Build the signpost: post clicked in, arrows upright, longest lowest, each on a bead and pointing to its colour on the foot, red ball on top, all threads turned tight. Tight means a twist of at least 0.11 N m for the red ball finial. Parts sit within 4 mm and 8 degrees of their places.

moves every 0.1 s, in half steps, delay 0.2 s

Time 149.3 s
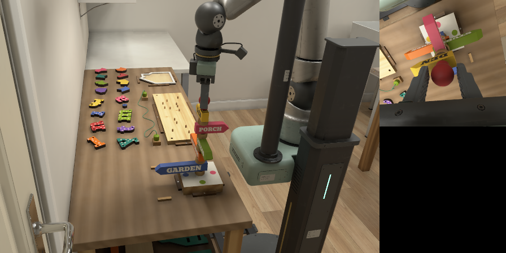C528 R516599474499600500512500401040e588509520

R500500500500396500500
R500500502500396500500
R500500500500396500500
R500500500502396500500
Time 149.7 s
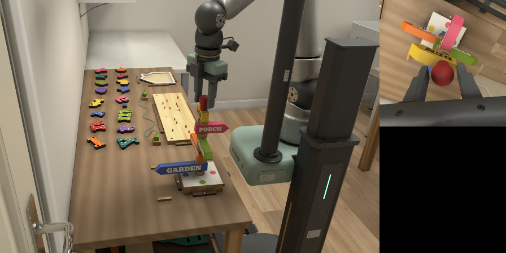C528 R516599474500600500580500440040e577513535

R500500500502398500500e435542563
R500500500500398500500
R500500500500396500500
R500500500500396500500
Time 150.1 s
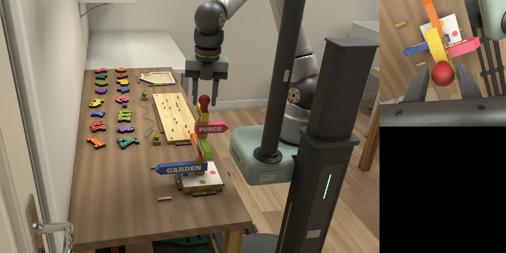C528 R516599474500600500599500515040e563522549

R500502500500396500500
R500502500500398500500
R502500500500398500500
R500500500500396500500e439562523
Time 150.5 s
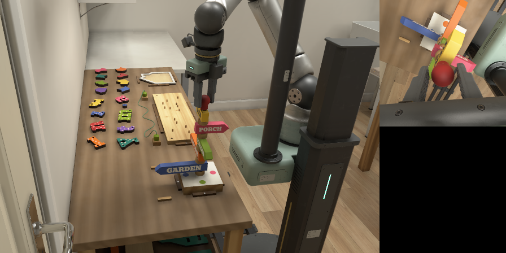C528 R516599474500600500558500582040e550533558

R500500500500396500500
R500500500500398500500
R502500500500396500500e448564505
R500502500500396498500
